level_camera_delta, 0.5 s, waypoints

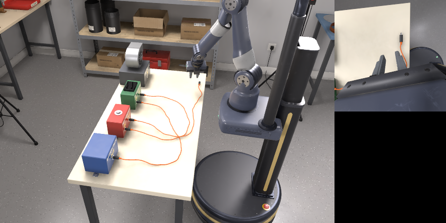R 166 925 1531, -4 91 41, 100 0 9, 30. Camera 1824, 0 62 79, 100 -1 0

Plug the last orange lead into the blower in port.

R547536550500527499500
